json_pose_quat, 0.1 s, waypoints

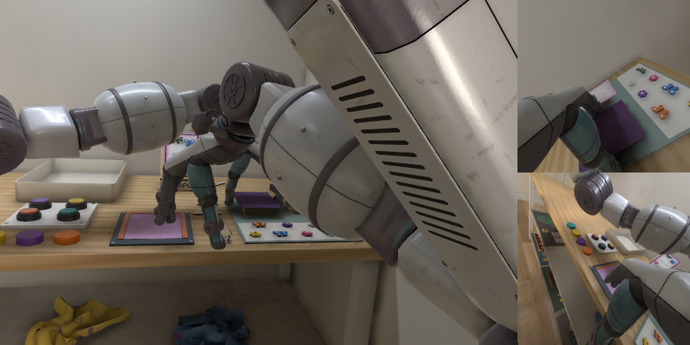R 453 -110 55, 1 0 -100, 50 87 0, 119, tips 21 -14 152, 30 130 154, 6 130 155. L 777 -151 27, 0 -1 -100, -43 90 -1, 103, tips 21 4 153, 30 -120 154, 6 -119 154. Base. Camera -132 -341 279, 96 20 -20, 21 -97 7
{"right": {"position": [0.453, -0.110, 0.055], "rotation": [0.003, 0.257, 0.966, 0.000], "gripper": 0.119, "thumb": [0.021, -0.014, 0.152], "index": [0.030, 0.130, 0.154], "middle": [0.006, 0.130, 0.155]}, "left": {"position": [0.777, -0.151, 0.027], "rotation": [0.001, -0.220, 0.975, -0.005], "gripper": 0.103, "thumb": [0.021, 0.004, 0.153], "index": [0.030, -0.120, 0.154], "middle": [0.006, -0.119, 0.154]}, "base": [0.000, 0.000, 0.000]}

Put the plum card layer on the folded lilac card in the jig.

{"right": {"rotation": [0.002, 0.263, 0.965, 0.002]}, "left": {"position": [0.777, -0.151, 0.024], "rotation": [0.001, -0.220, 0.975, -0.004], "thumb": [0.021, 0.004, 0.154], "index": [0.030, -0.120, 0.155], "middle": [0.006, -0.120, 0.154]}}
